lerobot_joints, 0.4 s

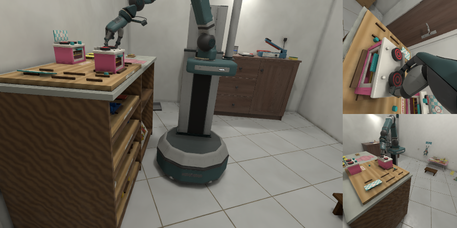R joints 55 16 105 17 -30, 391 -475 934, -17 -29 -94, 86 -52 1, 25, tips 14 20 124, 15 74 125, 6 45 63. Torso joints 489. Base. Camera 1357 -103 1012, -92 -6 -39, -9 99 6
{"j1.pos": 54.8, "j2.pos": 16.2, "j3.pos": 105.4, "j4.pos": 17.0, "j5.pos": -30.2, "grip.pos": 26, "thumb_x.pos": 14.4, "thumb_y.pos": 19.9, "thumb_z.pos": 124.1, "index_x.pos": 15.1, "index_y.pos": 73.7, "index_z.pos": 125.3, "middle_x.pos": 6.3, "middle_y.pos": 45.1, "middle_z.pos": 63.0, "t1.pos": 488.7, "forward.pos": 0.0, "left.pos": 0.0, "turn_left.pos": 0.0}

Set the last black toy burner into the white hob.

{"j1.pos": 54.8, "j2.pos": 16.1, "j3.pos": 105.3, "j4.pos": 17.4, "j5.pos": -30.3, "grip.pos": 30, "thumb_x.pos": 14.3, "thumb_y.pos": 16.6, "thumb_z.pos": 124.1, "index_x.pos": 15.0, "index_y.pos": 77.0, "index_z.pos": 125.3, "middle_x.pos": 6.3, "middle_y.pos": 45.2, "middle_z.pos": 63.1, "t1.pos": 488.4, "forward.pos": -0.1, "left.pos": 0.0, "turn_left.pos": 0.0}
